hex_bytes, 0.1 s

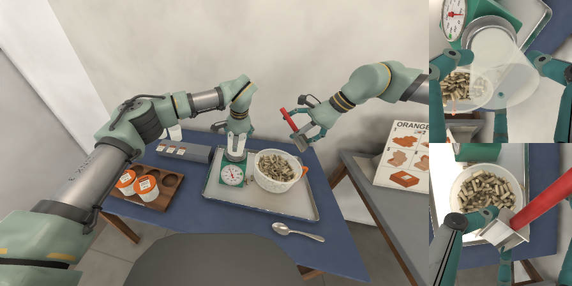R 298 320 427, -38 89 27, 68 7 73, 88, tips 0 -11 147, 67 40 145, -53 42 145. L 93 380 468, 8 96 27, -74 -13 67, 72, tips 0 43 146, 39 -22 147, -38 -21 146. Base. Head 0 40. Camera 1368, 0 65 76, 100 0 0

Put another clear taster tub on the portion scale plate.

8008008008008008007B48008008008008008008008008008037FF8118008008009A0800800800800800800800800800800800800800800
